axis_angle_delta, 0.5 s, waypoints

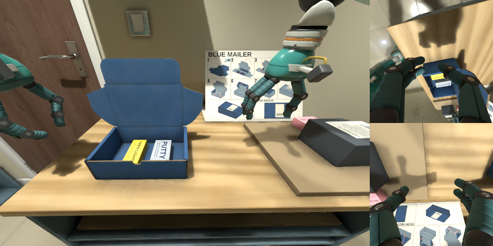R 495 -224 129, 8 1 -100, -3 100 1, 92, tips 0 -55 145, 12 54 147, -12 54 147. L 429 306 126, 1 -25 -97, 97 -24 7, 26, tips 0 22 145, 12 -21 147, -12 -20 147. Base. Head 0 31. Camera 198 0 276, 85 0 -52, 0 -100 0

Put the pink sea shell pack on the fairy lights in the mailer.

right position: 6.8 -17.2 -1.2; rotation: -0.03 -0.90 0.43 4.5; gripper: 9.2; thumb: 0.0 0.0 0.0; index: 0.0 0.0 0.0; middle: 0.0 0.0 0.0
left gripper: 2.6; thumb: 0.0 -0.1 0.0; index: 0.0 0.0 0.0; middle: 0.0 0.0 0.0
head: 0.1 0.0
